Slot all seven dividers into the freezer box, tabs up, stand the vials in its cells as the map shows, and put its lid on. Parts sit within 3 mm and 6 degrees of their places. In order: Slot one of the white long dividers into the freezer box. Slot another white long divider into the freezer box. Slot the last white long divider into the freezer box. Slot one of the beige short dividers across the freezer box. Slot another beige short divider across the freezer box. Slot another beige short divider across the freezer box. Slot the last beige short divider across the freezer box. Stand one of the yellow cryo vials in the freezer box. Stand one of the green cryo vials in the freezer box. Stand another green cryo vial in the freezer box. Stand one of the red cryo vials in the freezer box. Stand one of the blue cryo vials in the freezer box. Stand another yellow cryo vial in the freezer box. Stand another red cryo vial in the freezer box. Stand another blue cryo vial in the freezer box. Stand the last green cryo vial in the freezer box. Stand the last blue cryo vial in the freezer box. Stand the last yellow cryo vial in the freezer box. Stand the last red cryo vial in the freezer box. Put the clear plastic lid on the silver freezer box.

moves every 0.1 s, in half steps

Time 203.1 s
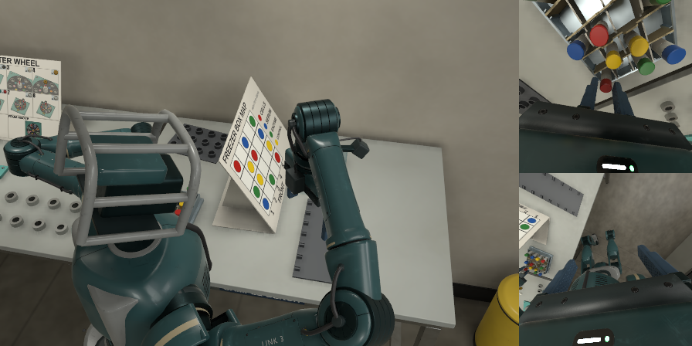C543 R518669408500600500548500412110e530650343 L409763527490598515414499449027e346700489

hold
hold
L500480500
L503460504
L512446515496500495500e507504513
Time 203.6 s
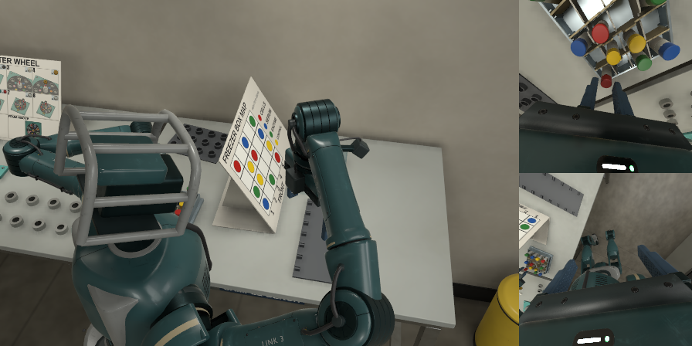C543 R518669408500600500548500412110e530650343 L409759527490598515414499449027e346700489

L523444530488500492500e517510532
L534460543481500488500e526512545
L539478547480502487500
L532490539485502490500
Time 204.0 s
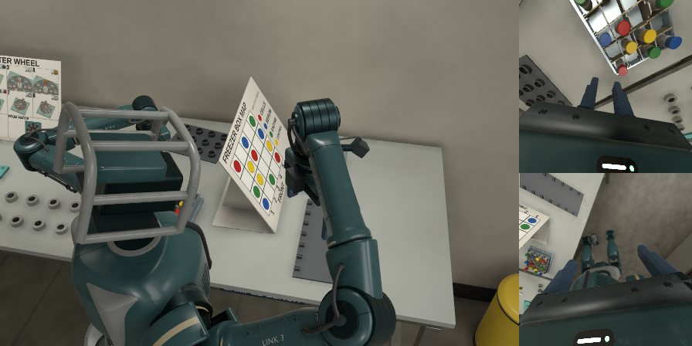C543 R518668408501600500548500412110e530649343 L415750536497600504414500449027e351701497

L519498524491500495500
L508498511
hold
L500500500501500498500
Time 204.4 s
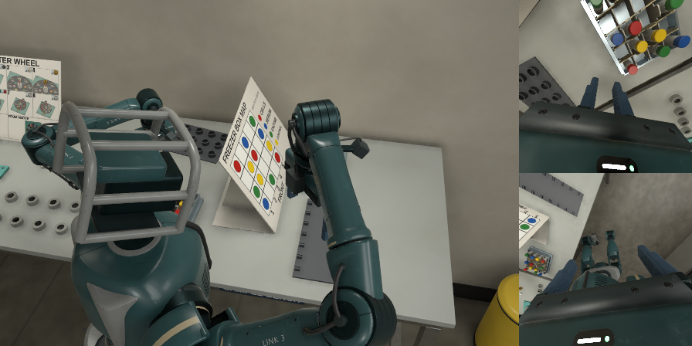C543 R518669408500600500548500412110e530650343 L418750539499600500414499449027e353701500

L500500500
hold
hold
B501498503
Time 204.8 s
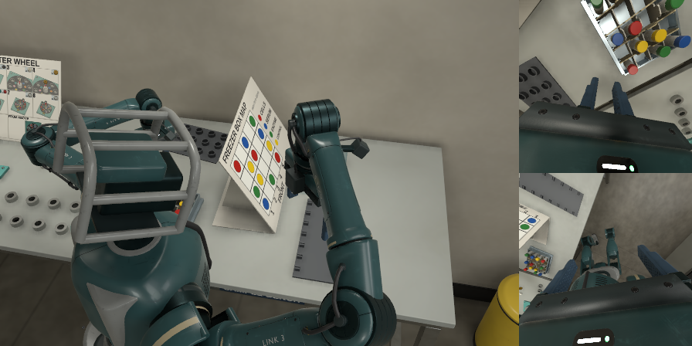C543 R518669408500600500548500412110e530650343 L418750539500600500414500449027e353701500

B504494509
B507490515
B510486521
B513482527
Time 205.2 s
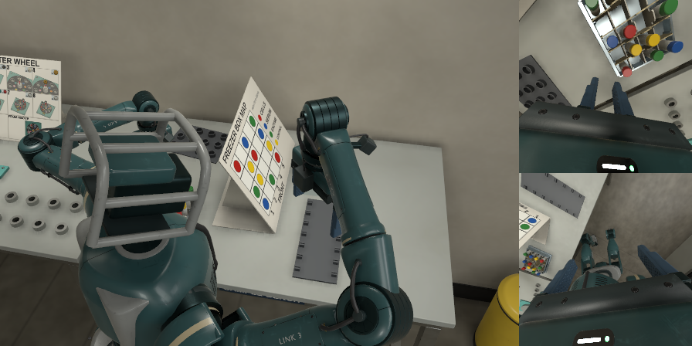C543 R523669410501600500552500415110e536650344 L416750535500600500416500445027e353701495

B517478533
B519475537
B522472542
B524469546
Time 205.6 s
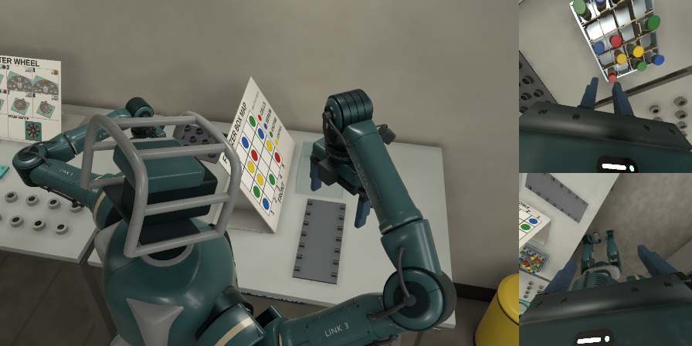C543 R533669415501600500562500421110e553650351 L413750527500600500423500436027e355701481

B525467550
B526466553
B528464556
B530463557
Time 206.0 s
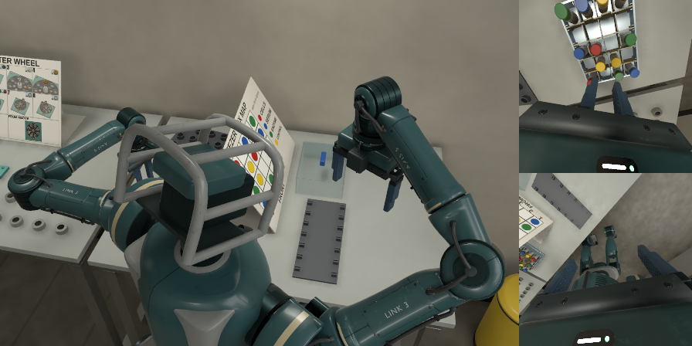C543 R547669423500600500574500432110e576650363 L410750515500600500435500424027e360701461

B530462557
B530462558
B529463558
B529464557
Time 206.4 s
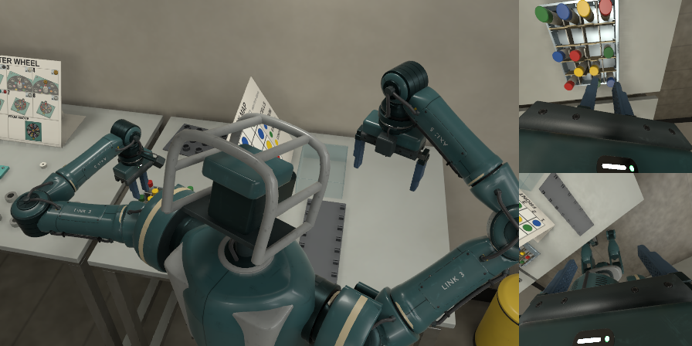C543 R560669435500600500584500446110e599650381 L409750503500600500448500414027e369701440

B528465554
B526466551
B524468548
B522471545
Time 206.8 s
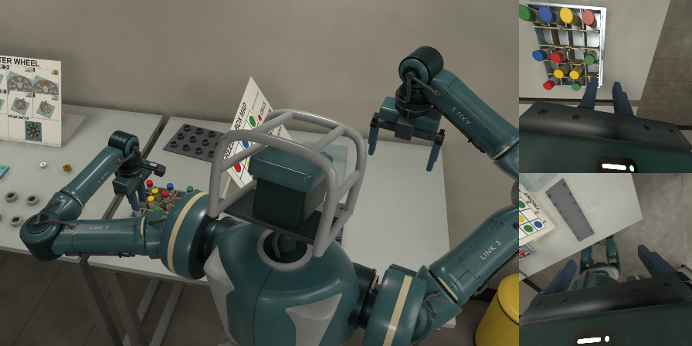C543 R569669447500600500591500459110e616650400 L410750492500600500462500408027e380701424

B521473541
B518476536
B515480530
B512484524
